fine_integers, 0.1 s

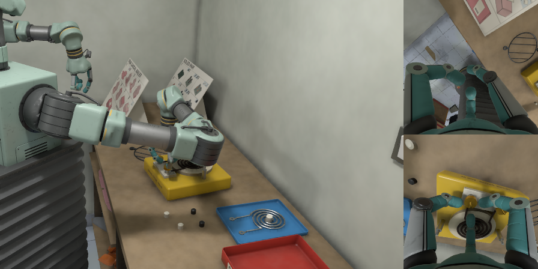R 439 -267 100, 0 0 -100, 73 68 0, 33, tips 0 -25 133, 21 12 132, -21 12 132. L 536 216 239, 26 0 -97, 68 -71 18, 10, tips 0 -1 147, 16 -9 108, -17 -9 108. Base. Camera -585 -945 756, 81 44 -40, 50 -86 8
43899,-26687,9996,-12587,-28776,-17,3275,0,-2455,13273,2101,1224,13236,-2107,1202,13231,53556,21608,23888,27881,11575,3617,973,0,-53,14674,1627,-947,10847,-1677,-942,10790,0,0,0

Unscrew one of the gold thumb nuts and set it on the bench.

43975,-26576,8157,-16697,-26592,-11,3305,0,-2452,13194,2142,1213,13218,-2120,1202,13224,53579,21606,23877,27888,11579,3612,977,0,-63,14654,1618,-954,10876,-1689,-943,10782,-3,0,-2
